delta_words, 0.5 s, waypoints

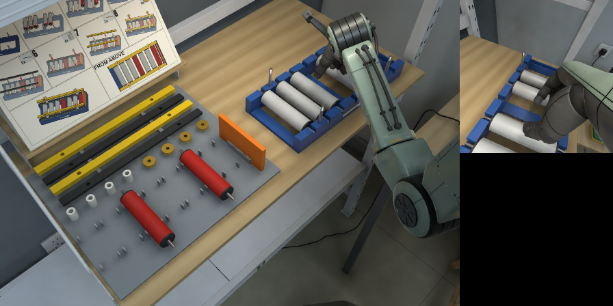R 235 750 832, -29 93 22, 74 7 67, 22, tips 20 27 149, 20 85 150, 8 52 88, -13 48 79. Base. Camera 855, -1 80 61, 100 1 0

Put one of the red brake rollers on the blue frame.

R left 141 up 9 near 125 tipaway 1 ccw 1 tipright 2 close 1t500500500i500500500m500500501r500500500 B500500500
